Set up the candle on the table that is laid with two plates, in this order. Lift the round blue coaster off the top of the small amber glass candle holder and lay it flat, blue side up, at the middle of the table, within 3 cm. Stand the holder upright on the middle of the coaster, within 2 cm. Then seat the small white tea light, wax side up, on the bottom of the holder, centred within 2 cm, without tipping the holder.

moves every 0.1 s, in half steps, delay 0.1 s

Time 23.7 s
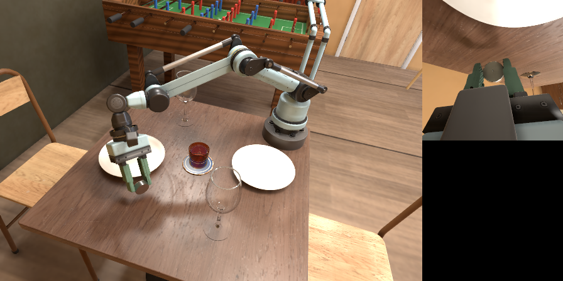C540 R466644370528583453580507560036

R508520503496510484500
hold
R500502500
hold
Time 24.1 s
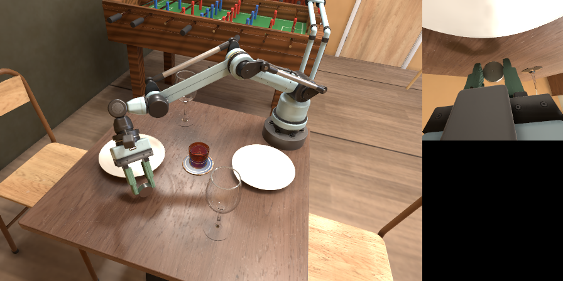C540 R467647370533579449584500554036

hold
R500512498
R500524498
R500528500
R500522500
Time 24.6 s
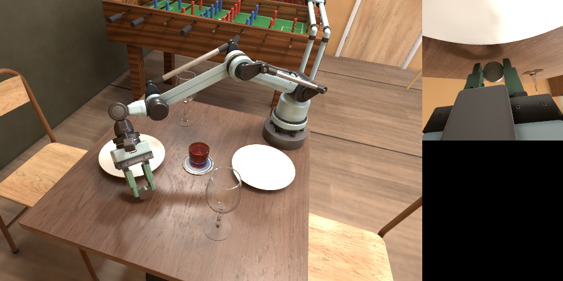C540 R467650370533580449584500554036

hold
R500504500500500500520
hold
hold
hold
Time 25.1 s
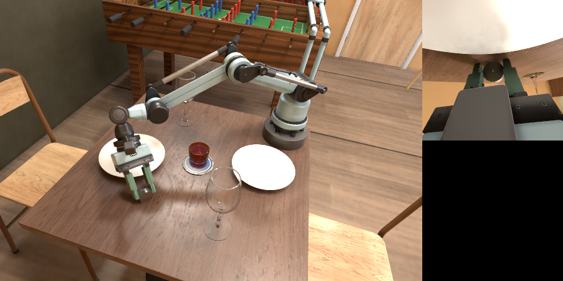C540 R467652370533579449584500554036

hold
hold
hold
hold
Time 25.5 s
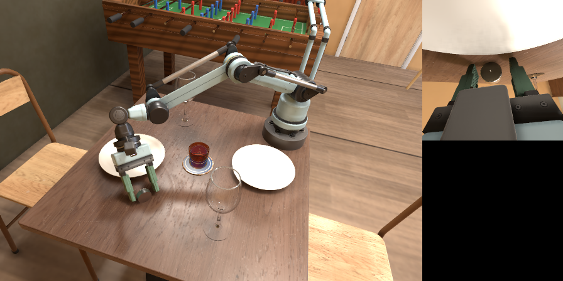C540 R467652370533579449584500554056

R497482504
R495460509500498502500
R494440513501492508500
R494434515504486514500
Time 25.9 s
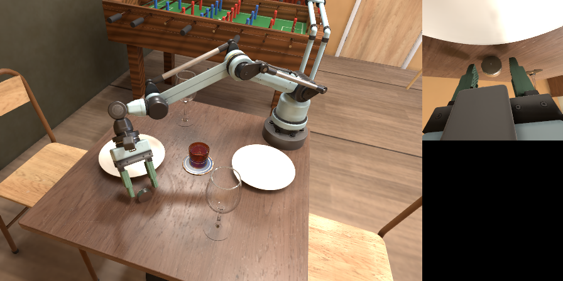C540 R467648371533580450583501555056

R498448514505478520500
R501470510505472524500
R505488505506470528500
R506494503508470527500
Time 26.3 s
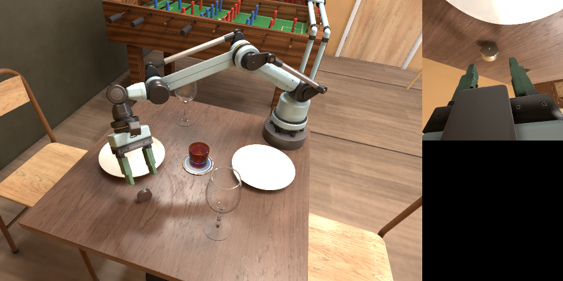C540 R466639373529585456573510567056

R506498501508470527500
R506500501506470528500
R506502501506470528500
R508502501508470527500
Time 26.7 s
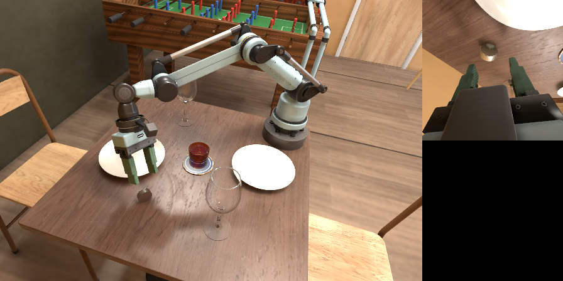C540 R467638374520591465555519581056

R506502501508470527500
R506502499506470528480
R506502499506470528500
R508502499506470528500
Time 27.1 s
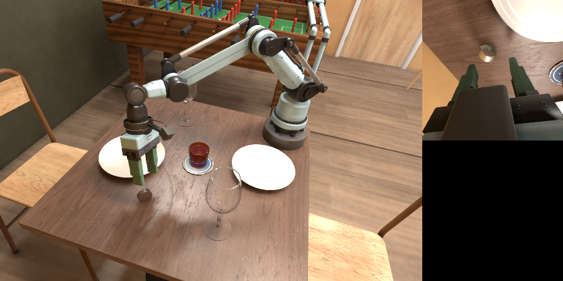C540 R469639374509595471534524591056

R508500499508470527500
R508500501508472527500
R508500499508472527500
R508502499506470528500
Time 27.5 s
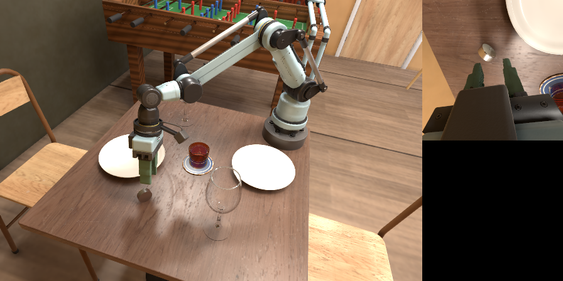C540 R470639374496597476510524596036

R508500497506470528500
R508500497506470528500
R508500499508472527500
R506500499508470527500
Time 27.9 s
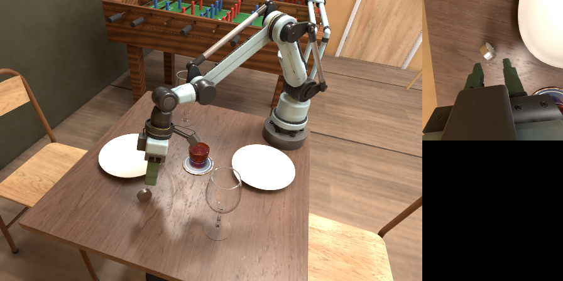C540 R472639373482596477487521597036

R506498497508470527500
R506498497506470528500
R505500495506472528500
R505502495508472527500
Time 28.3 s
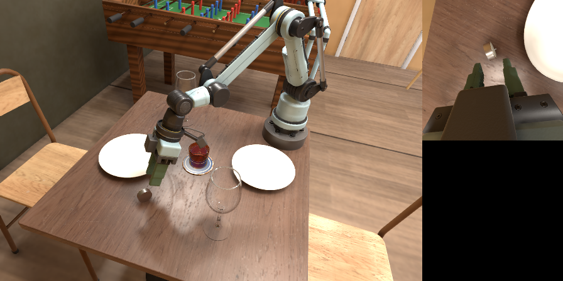C540 R473639373469592476464512593036

R501506496507472525500
R497508494505472524500
R498506496504482516500
hold
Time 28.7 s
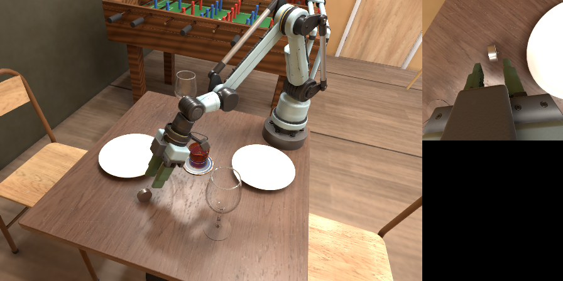C540 R473640372459587473446501584036

hold
hold
R487520496498508498500
R476538489498514498500
R472542487500514498500
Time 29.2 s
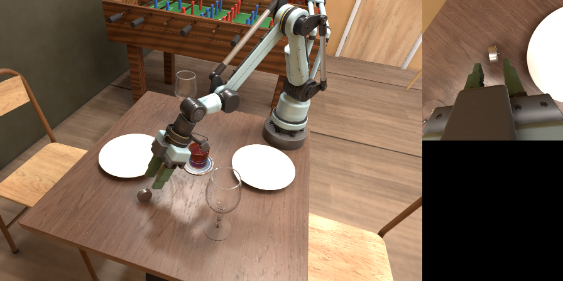C540 R472641372458586473446500584036

R481532490
R489518495500502500500
hold
hold
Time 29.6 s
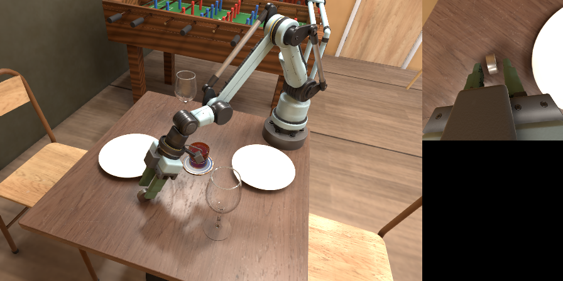C540 R468648370457587476452500588036

R500500500500500500474
hold
hold
hold
